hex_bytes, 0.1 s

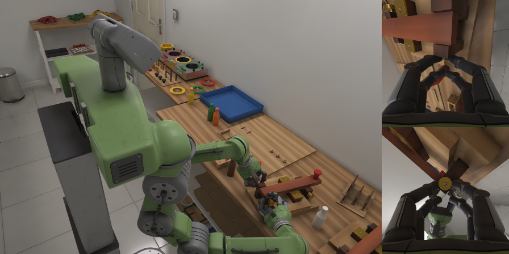R 344 857 687, 0 32 95, -70 68 -23, 23, tips 18 -19 147, 18 19 147, -18 16 146, -18 -16 146. L 318 868 803, 49 86 15, -82 51 -27, 9, tips 18 12 146, 18 -13 146, -18 -7 146, -18 4 146. Base. Camera 961, 2 59 80, 100 -4 0

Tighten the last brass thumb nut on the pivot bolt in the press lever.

8047D780D6F77FFA37F617FF8807C280074F79B80075279E8008B379E800800800800800800FFF800800800800800800800800800800800800800800800
